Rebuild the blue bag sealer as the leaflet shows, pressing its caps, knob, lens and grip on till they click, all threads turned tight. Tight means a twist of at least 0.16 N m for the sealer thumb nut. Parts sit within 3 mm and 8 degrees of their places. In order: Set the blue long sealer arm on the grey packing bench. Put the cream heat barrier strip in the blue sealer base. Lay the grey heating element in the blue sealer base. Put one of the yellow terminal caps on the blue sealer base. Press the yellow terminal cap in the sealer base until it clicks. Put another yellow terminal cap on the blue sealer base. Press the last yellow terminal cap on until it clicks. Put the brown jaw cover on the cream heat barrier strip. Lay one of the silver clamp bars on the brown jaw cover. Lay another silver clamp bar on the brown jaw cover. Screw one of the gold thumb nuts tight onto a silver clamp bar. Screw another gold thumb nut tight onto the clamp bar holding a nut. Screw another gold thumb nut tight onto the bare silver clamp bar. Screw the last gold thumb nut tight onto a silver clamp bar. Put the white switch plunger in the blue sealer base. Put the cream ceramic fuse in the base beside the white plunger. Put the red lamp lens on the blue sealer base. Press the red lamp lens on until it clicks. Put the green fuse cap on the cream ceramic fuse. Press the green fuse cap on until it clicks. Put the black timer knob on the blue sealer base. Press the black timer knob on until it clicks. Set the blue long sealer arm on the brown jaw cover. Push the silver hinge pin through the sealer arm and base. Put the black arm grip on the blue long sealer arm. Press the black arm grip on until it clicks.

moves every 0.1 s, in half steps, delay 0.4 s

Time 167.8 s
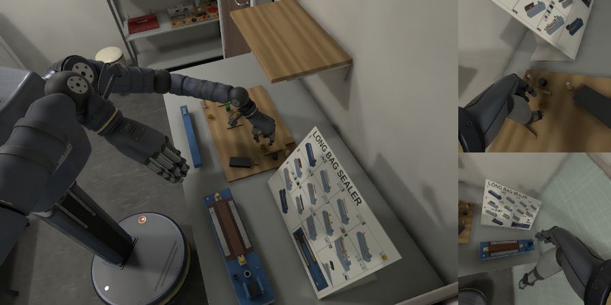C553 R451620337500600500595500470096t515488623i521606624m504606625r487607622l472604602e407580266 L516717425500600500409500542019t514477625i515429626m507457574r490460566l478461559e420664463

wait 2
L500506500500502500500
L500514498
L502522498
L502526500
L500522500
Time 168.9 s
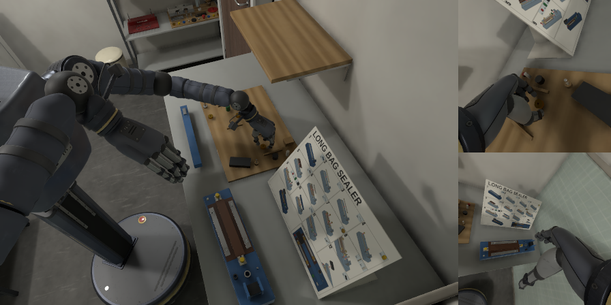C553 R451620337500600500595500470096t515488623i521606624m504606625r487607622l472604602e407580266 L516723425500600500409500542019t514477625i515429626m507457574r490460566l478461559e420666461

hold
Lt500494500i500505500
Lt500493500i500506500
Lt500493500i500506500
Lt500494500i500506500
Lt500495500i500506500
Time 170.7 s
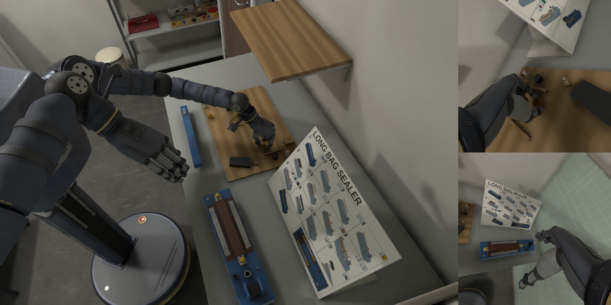C553 R451620337500600500595500470096t515488623i521606624m504606625r487607622l472604602e407580266 L516723425500600500409500542007t515469624i515437625m507457568r490460560l479460554e420666461

L490470488493496484500m500499498r499499499
L483468474492488482500
L474466458492480480500
L468468440494474482500m500499499r500498499l500499499
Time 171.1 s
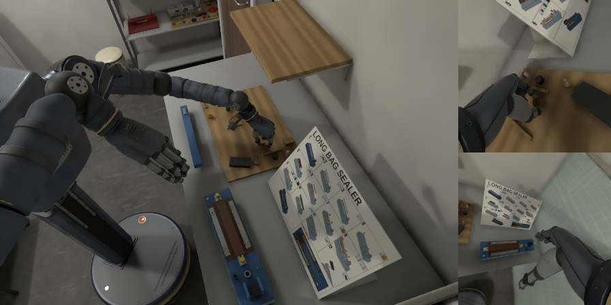C553 R451620337500600500595500470096t515488623i521606624m504606625r487607622l472604602e407580266 L516720424503600499409503542007t515469624i515437625m507456565r490459557l478459552e418666462

L465472427495470487500
L464476419498468489500
L465478417499466494500
L467478415500464498500
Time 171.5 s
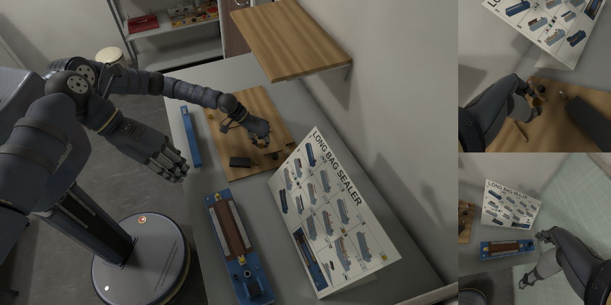C553 R451620337500600500595500470096t515488623i521606624m504606625r487607622l472604602e407580266 L512714418515599495407516532007t515469624i515437625m507455563r490459557l478459551e412668465

L467478413500464500500
L467478413502464502500
L467478413501466504500
L467480413501466506500
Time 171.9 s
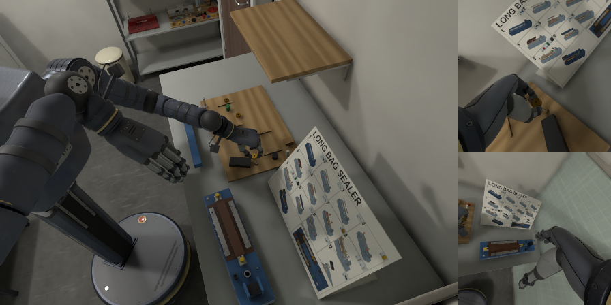C553 R451620337500600500595500470096t515488623i521606624m504606625r487607622l472604602e407580266 L504708399523597499403523505008t515469624i515437625m507455563r490457556l478458550e406683448

L467482413498466508500e523508394
L469482416498466510500e537494414
L470484420498468510500e538486416
L473486427497468512500e526486409
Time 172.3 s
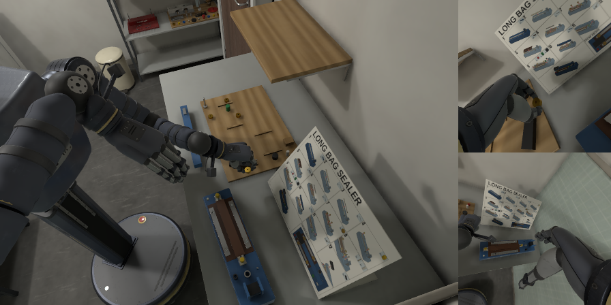C553 R451620337500600500595500470096t515488623i521606624m504606625r487607622l472604602e407580266 L497704380520598504404520480008t515469624i515437625m507455563r490457556l478458550e408691426

L472490431495470513500e513486409
L473498443493476513500
L478506459493482513500
L484512478494488511500
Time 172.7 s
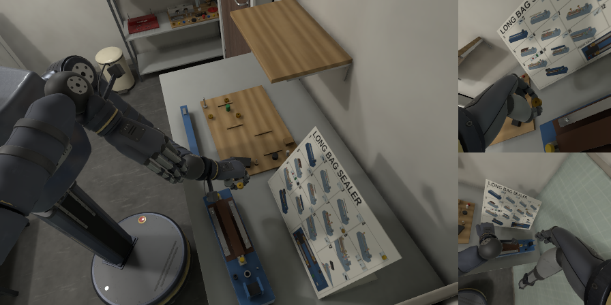C553 R451620337500600500595500470096t515488623i521606624m504606625r487607622l472604602e407580266 L491701365513599506410514459008t515469624i515437625m507455563r490457556l478458550e414690412

L488512491494494509500e503498495
L492508498e505498507
L500502500
hold
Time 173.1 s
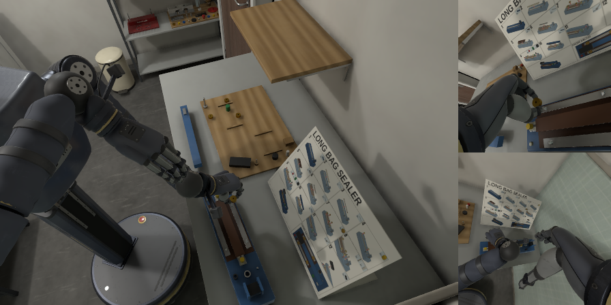C553 R451620337500600500595500470096t515488623i521606624m504606625r487607622l472604602e407580266 L485701354502600502418503443008t515469624i515437625m507455563r490457556l478458550e415687394

hold
hold
hold
hold
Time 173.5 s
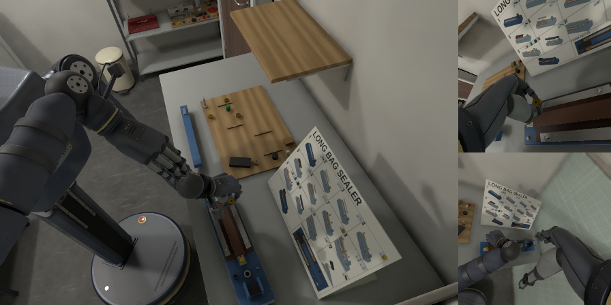C553 R451620337500600500595500470096t515488623i521606624m504606625r487607622l472604602e407580266 L484702353500600500418500443008t515469624i515437625m507455563r490457556l478458550e415687395

L498502500
L498506500
L498510500
L500510502
L500508502
L500508500
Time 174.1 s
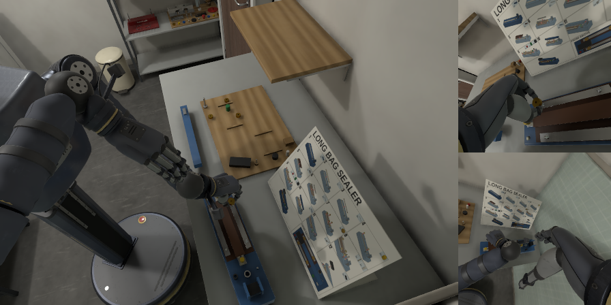C553 R451620337500600500595500470096t515488623i521606624m504606625r487607622l472604602e407580266 L484702353500600500418500443008t515469624i515437625m507455563r490457556l478458550e415687395

L500510500
L498510500
L498508500
L500508500
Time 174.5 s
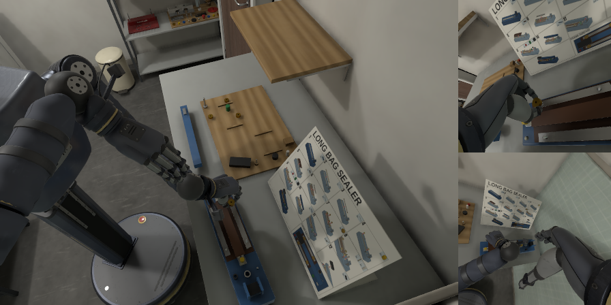C553 R451620337500600500595500470096t515488623i521606624m504606625r487607622l472604602e407580266 L484705353500600500418500443008t515469624i515437625m507455563r490457556l478458550e414687396

L500508500
Lt502488497
hold
hold
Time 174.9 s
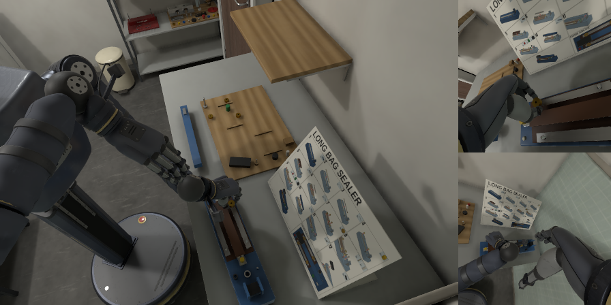C553 R451620337500600500595500470096t515488623i521606624m504606625r487607622l472604602e407580266 L484707353500600501418500443008t515468624i515437625m507455563r490457556l478458550e413688396

L500498500t501494499i501506499
Lt500501500i500501500
Lt500502500i500499500
L502498500498498500500t500503500i500498500
L502498511t500504500i500497500
L496500518t500506500i500496500m500500502r500501502l500501501
L477500501m500501506r500500504l501502505
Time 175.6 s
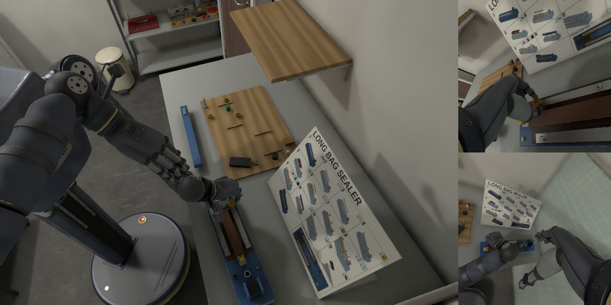C553 R451620337500600500595500470096t515488623i521606624m504606625r487607622l472604602e407580266 L484707353500600500418500443009t515469625i515436626m507455563r490457556l478458550e413688396

L464500478t500504500r500501504l500501504
L476500468m499500506r500502506l500500504e498500489
L497500475t501500500m499500505l501501504e515494495
L507500479t500499500i501509499m500501505r500500503e519490496
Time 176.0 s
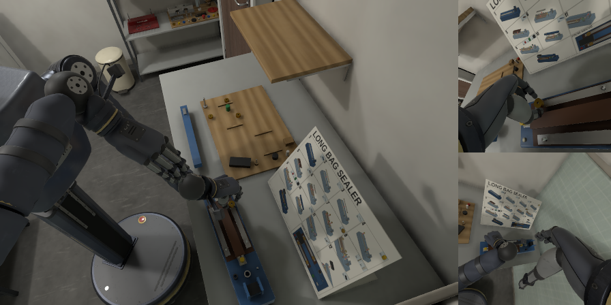C553 R451620337500600500595500470096t515488623i521606624m504606625r487607622l472604602e407580266 L483707355500600500418500442016t515474624i515432626m507455564r490458557l478459551e412689397

L509500477i502512499r500500502l501501503e519490496
L507500475i503515498m500500502r500500502e519488496
L509500479i503516498e521488498
L522500503i502517497e528488514
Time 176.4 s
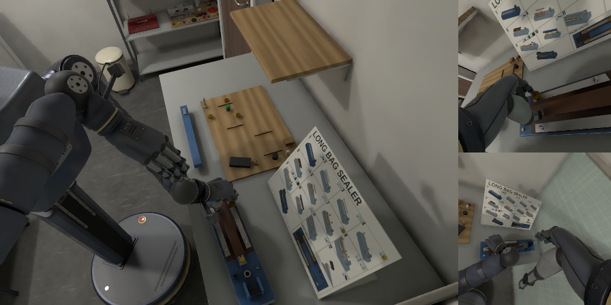C553 R451620338500600500595500470096t515488623i521606624m504606625r487607622l472604602e407580266 L480707352500600500419500441023t515477624i513421626m506456572r490460564l479460557e413688396

L533500528i501513497e525492528
L515500544t501499500
L487500542i499496501
L465502511i499492502
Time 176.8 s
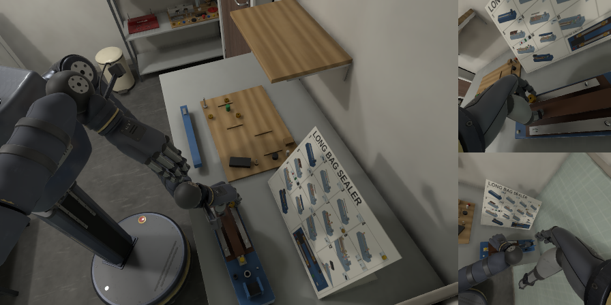C553 R451620337500600500595500470096t515488623i521606624m504606625r487607622l472604602e407580266 L483707348500600500418500442018t514476624i516430625m506456574r490459566l479461559e418685396

L458500479
L474500468i499496501
L496500472t499501500
L507502477i501509499
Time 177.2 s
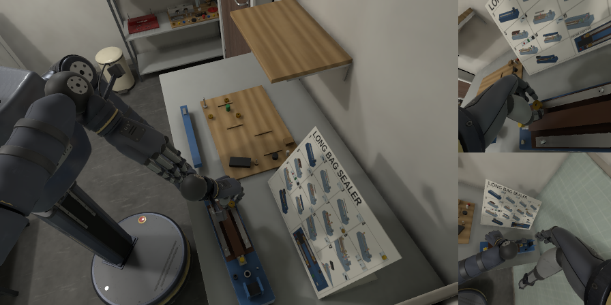C553 R451620337500600500595500470096t515488623i521606624m504606625r487607622l472604602e407580266 L484707356500600499418500442014t516476625i516437624m506456574r490459566l479461559e417687402

L509502477i502512499
L507500475i503515499
L509500479i503516498
L522500501i502517498
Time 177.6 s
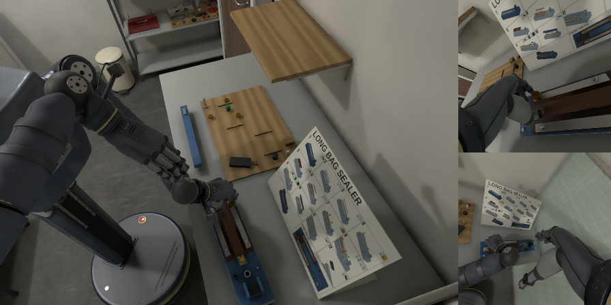C553 R451620337500600500595500470096t515488623i521606624m504606625r487607622l472604602e407580266 L480707351500600500419500441022t515475624i513421626m506456574r490459566l479461559e416687399

L533500526i501514497
L516500542t501500500
L487500542i499496501
L465500513i499492502e483512521
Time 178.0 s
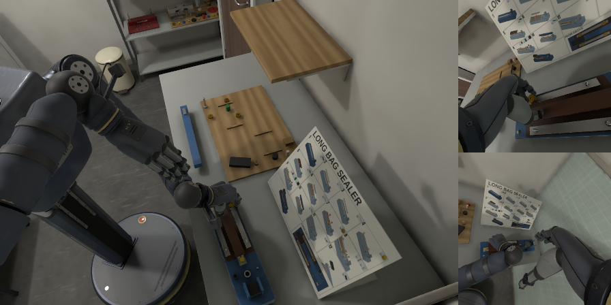C553 R451620337500600500595500470096t515488623i521606624m504606625r487607622l472604602e407580266 L483707348500600500418500442018t514476624i516430626m506456574r490459566l479461559e418685396

L458500479i499492502
L474500468
L495500474
L507502479i501509499
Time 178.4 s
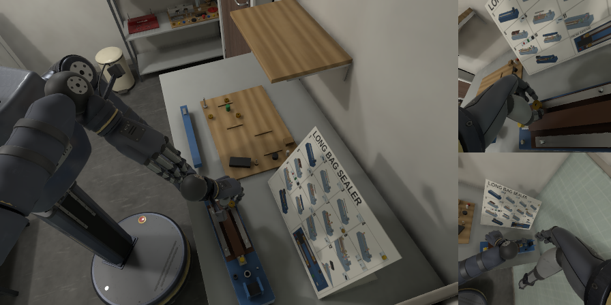C553 R451620337500600500595500470096t515488623i521606624m504606625r487607622l472604602e407580266 L484707355500600499418500442014t515476624i516437624m506456574r490459566l479461559e417687402

L509502477i502512498
L507500475i503514498
L509500477i503516498
L523500499i503517497
